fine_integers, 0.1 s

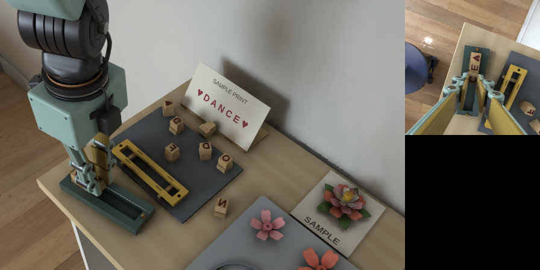R 576 312 64, 0 0 -100, 98 21 0, 19. Camera 343 -109 727, 51 41 -76, 68 -73 7
57634,31236,6375,19747,24405,-11,1868

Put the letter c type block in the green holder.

57635,31240,5790,19741,24402,9,994
